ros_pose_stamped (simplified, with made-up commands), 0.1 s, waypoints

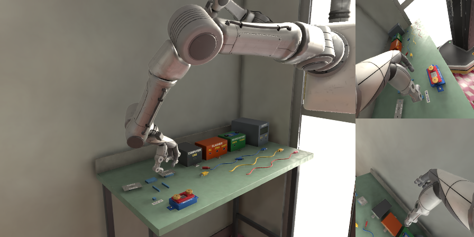R 619 10 564, 0 0 -100, 100 0 0, 104, tips 9 -10 133, 25 112 135, 7 113 135, -11 113 131. L 498 412 134, 0 0 -100, 9 100 0, 27, tips 15 -20 122, 16 -81 124, 7 -47 80, -11 -44 71. Camera -36 1087 522, 57 -79 -23, -82 -58 -2
right_pose: {position: {x: 0.6186, y: 0.0097, z: 0.5637}, orientation: {x: -0.707, y: -0.707, z: 0.001, w: 0.000}}
right_gripper: {position: 0.1037}
right_thumb: {thumb_x: 0.0088, thumb_y: -0.0099, thumb_z: 0.1331}
right_index: {index_x: 0.0249, index_y: 0.1122, index_z: 0.1349}
right_middle: {middle_x: 0.0065, middle_y: 0.1127, middle_z: 0.1353}
right_ring: {ring_x: -0.0114, ring_y: 0.1131, ring_z: 0.1314}
left_pose: {position: {x: 0.4977, y: 0.4118, z: 0.1342}, orientation: {x: 0.045, y: 0.999, z: 0.000, w: 0.002}}
left_gripper: {position: 0.0273}
left_thumb: {thumb_x: 0.0147, thumb_y: -0.0205, thumb_z: 0.1224}
left_index: {index_x: 0.0165, index_y: -0.0808, index_z: 0.1239}
left_middle: {middle_x: 0.0070, middle_y: -0.0473, middle_z: 0.0800}
left_ring: {ring_x: -0.0106, ring_y: -0.0438, ring_z: 0.0714}

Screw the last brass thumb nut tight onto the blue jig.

right_pose: {position: {x: 0.6186, y: 0.0108, z: 0.5634}, orientation: {x: -0.707, y: -0.707, z: 0.001, w: 0.000}}
left_pose: {position: {x: 0.4994, y: 0.4130, z: 0.1435}, orientation: {x: 0.043, y: 0.999, z: -0.001, w: 0.000}}
left_gripper: {position: 0.0272}
left_thumb: {thumb_x: 0.0145, thumb_y: -0.0213, thumb_z: 0.1225}
left_index: {index_x: 0.0165, index_y: -0.0805, index_z: 0.1238}
left_middle: {middle_x: 0.0067, middle_y: -0.0473, middle_z: 0.0808}
left_ring: {ring_x: -0.0106, ring_y: -0.0438, ring_z: 0.0715}
